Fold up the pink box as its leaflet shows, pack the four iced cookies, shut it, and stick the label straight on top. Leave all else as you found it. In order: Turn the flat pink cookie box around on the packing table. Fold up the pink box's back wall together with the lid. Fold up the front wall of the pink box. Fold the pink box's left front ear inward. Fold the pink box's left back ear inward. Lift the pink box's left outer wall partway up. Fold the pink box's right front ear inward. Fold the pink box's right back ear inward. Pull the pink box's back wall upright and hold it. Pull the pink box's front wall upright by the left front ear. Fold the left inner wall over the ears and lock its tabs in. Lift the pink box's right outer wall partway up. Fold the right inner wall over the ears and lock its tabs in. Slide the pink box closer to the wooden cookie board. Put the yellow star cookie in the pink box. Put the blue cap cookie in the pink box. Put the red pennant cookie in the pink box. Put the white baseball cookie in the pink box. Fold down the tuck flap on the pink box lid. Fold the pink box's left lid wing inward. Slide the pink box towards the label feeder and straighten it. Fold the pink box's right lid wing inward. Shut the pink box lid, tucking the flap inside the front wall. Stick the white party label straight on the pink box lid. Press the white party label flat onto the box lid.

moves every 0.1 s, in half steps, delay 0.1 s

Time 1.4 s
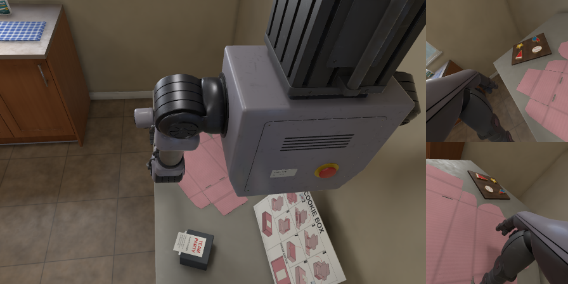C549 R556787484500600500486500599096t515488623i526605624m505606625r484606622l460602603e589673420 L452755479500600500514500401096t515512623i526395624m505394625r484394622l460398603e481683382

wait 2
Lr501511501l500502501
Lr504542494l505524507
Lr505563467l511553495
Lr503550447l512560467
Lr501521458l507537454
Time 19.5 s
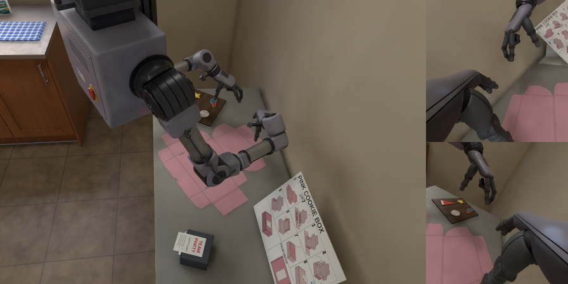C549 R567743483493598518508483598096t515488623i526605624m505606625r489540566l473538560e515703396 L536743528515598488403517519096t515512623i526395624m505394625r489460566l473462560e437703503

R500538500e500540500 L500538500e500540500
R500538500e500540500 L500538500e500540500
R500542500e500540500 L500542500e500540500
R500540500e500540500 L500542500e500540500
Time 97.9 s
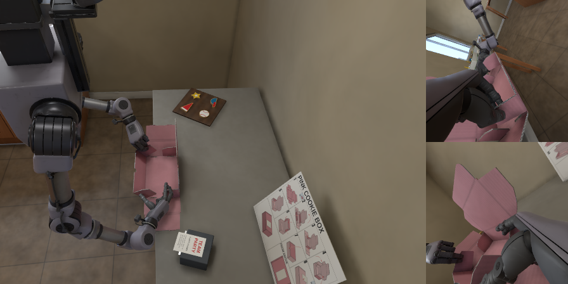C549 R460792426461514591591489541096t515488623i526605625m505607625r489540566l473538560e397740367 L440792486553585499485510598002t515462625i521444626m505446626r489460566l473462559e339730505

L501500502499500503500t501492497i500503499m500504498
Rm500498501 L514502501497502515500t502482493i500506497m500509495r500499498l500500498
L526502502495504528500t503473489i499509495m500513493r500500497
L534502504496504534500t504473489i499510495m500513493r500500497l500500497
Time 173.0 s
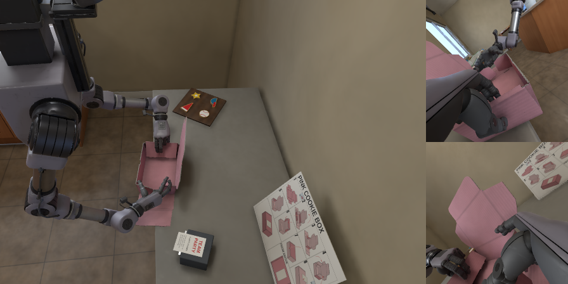C549 R460786435500514599599488502096t515477619i525599626m505606625r489540566l473538559e376736379 L456798492503596473488527596033t515476623i523429625m505429626r488458557l472461552e382739513

hold
R494504497500488500500 Lm500502500
R485508492501472502500i500501500
R485512490499472503500
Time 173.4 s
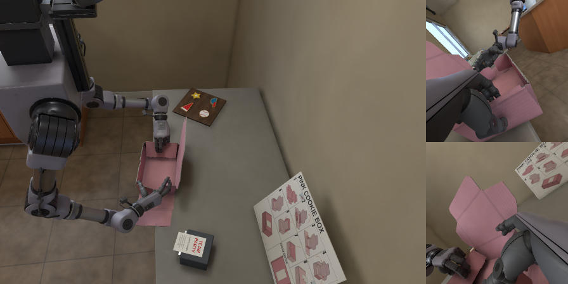C549 R459787435496514599599488505096t515477619i526605625m505606625r489540566l473538559e377736378 L456798492503596473488527595033t515477623i523429625m505429626r488458557l472461552e382739513

R489516492498478501500 Lt500499500
R491516496500488500500
R492514498501496497500 Lt500498500m500501500
R490514499
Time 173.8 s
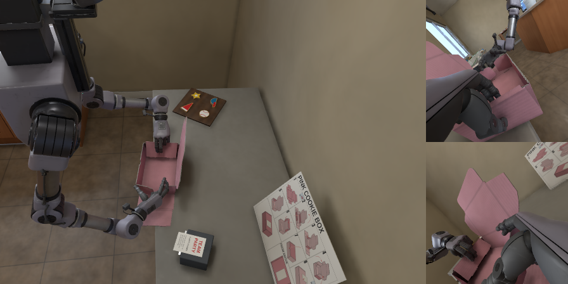C549 R456790433480514597597489521096t515477619i526605624m505606625r489540566l473538559e382738374 L456798492503596473488527595033t515477623i523429625m505429626r488458557l472461552e382739513

R488512499501500497500
R487512500m500499500
R488512502499500498500m500499500
R489510508500510500500m500499500
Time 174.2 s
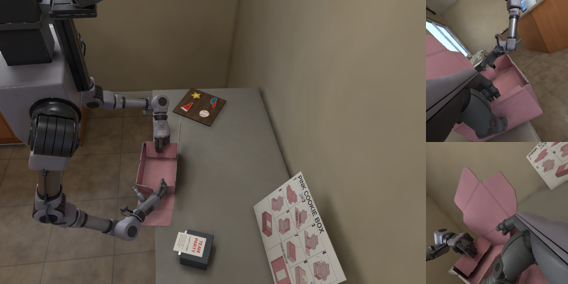C549 R453792433481514597597485521096t515477619i526606624m505607625r489540566l473538559e383738374 L456798492503596473488527595033t515477623i523429625m505429626r488458557l472461552e382739513

R492506514500524500500 Lm500501499
R493506520500534500500m500499501
R494504522501536502500m500499501
R495504516499526503500 Lt501498500
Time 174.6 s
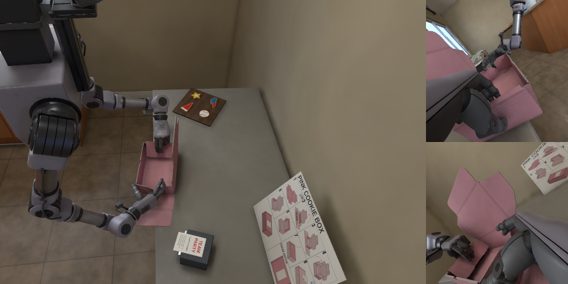C549 R452793436495514599598483507096t515477619i526606624m505607625r489540566l473538559e378736380 L456798492503596473488527595033t515476624i523429625m505429626r488458557l472461552e382739513

Rm500497501
Rt501503501
Rt502505502m500495500 Lt501497500m500501500
Rt502507503m500495500
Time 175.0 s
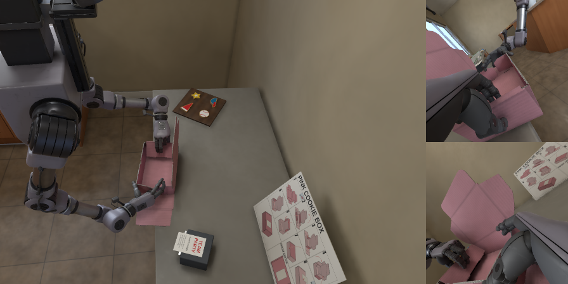C549 R453793437506514599598483497096t515475618i526606624m505607626r489540566l473538559e374735384 L457798492503596473488527596033t515477624i523429625m505429625r488458557l472461552e382739513

Rt502508504m500495499
hold
Lt501496499
hold
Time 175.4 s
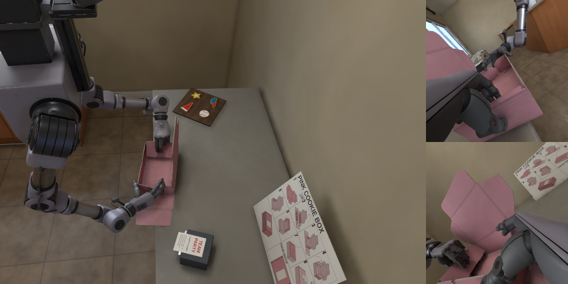C549 R453793437506514599598482497096t517481621i526606624m505604624r489540566l473538559e374735384 L457798492503596473488527596033t514477624i523429625m505429626r488458557l472461552e382739513

hold
R501500502
R503498501
Lm500502501
R501500502t499502501m500504502
